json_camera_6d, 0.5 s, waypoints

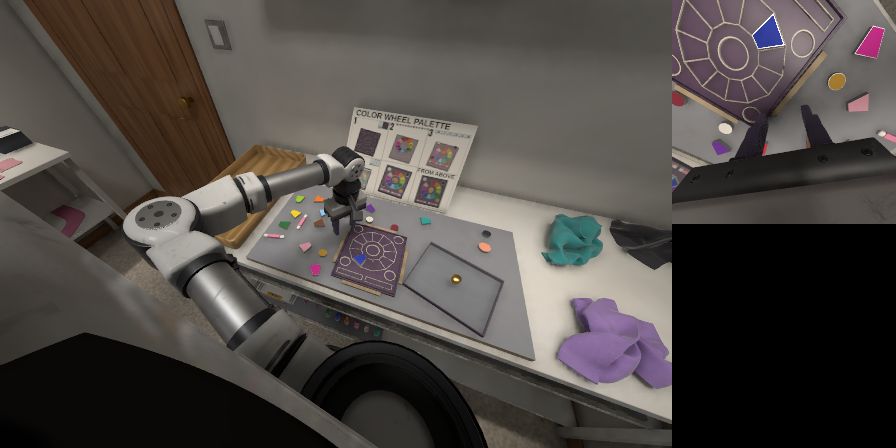R 26 9 687, 0 66 75, -87 38 -33, 47. Base. Camera 1360, 0 -66 -75
{"arm": {"position": [0.026, 0.009, 0.687], "rotation": [0.501, 0.649, -0.573, -0.865, 0.377, -0.330], "gripper": 0.047}, "base": [0.000, 0.000, 0.000]}

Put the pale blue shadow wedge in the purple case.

{"arm": {"position": [-0.031, -0.059, 0.762], "rotation": [0.338, 0.712, -0.615, -0.941, 0.255, -0.222], "gripper": 0.047}, "base": [0.000, 0.000, 0.000]}
